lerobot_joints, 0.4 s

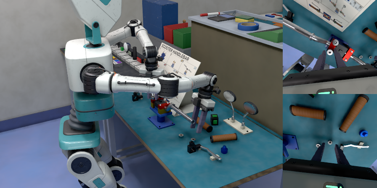R joints 87 23 -101 63 -80 91 -156, 519 -189 74, -24 -6 -97, 25 -97 0, 43. L joints 104 28 -104 118 -83 78 -40, 360 81 145, 1 1 -100, 79 -61 0, 34. Torso joints 338. Base. Camera 40 -1574 930, 14 90 -41, 98 -17 -5
{"right_j1.pos": 87.4, "right_j2.pos": 23.1, "right_j3.pos": -101.0, "right_j4.pos": 62.7, "right_j5.pos": -80.4, "right_j6.pos": 91.4, "right_j7.pos": -155.8, "right_grip.pos": 34, "left_j1.pos": 104.1, "left_j2.pos": 28.3, "left_j3.pos": -104.4, "left_j4.pos": 118.0, "left_j5.pos": -82.8, "left_j6.pos": 78.0, "left_j7.pos": -40.1, "left_grip.pos": 27, "t1.pos": 337.6, "forward.pos": 0.0, "left.pos": 0.0, "turn_left.pos": 0.0}

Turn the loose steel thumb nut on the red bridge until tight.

{"right_j1.pos": 87.3, "right_j2.pos": 23.0, "right_j3.pos": -101.1, "right_j4.pos": 62.7, "right_j5.pos": -80.4, "right_j6.pos": 91.3, "right_j7.pos": -155.8, "right_grip.pos": 34, "left_j1.pos": 106.6, "left_j2.pos": 27.9, "left_j3.pos": -107.2, "left_j4.pos": 117.8, "left_j5.pos": -81.2, "left_j6.pos": 75.4, "left_j7.pos": 11.8, "left_grip.pos": 27, "t1.pos": 338.7, "forward.pos": 0.0, "left.pos": 0.0, "turn_left.pos": 0.0}
